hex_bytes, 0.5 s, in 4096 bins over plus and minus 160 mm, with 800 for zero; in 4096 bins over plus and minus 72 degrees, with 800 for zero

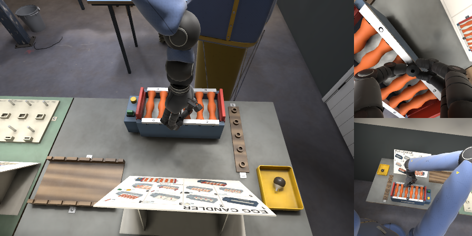R 0 620 406, 0 100 0, -70 0 -72, 17, tips 0 -24 158, 15 14 160, -15 16 160. Base. Camera 1570, -2 83 56, 100 2 0

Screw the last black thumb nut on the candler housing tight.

7FC80280180A802D56FDF80082F7F08007D27F88007DE7F6800800800
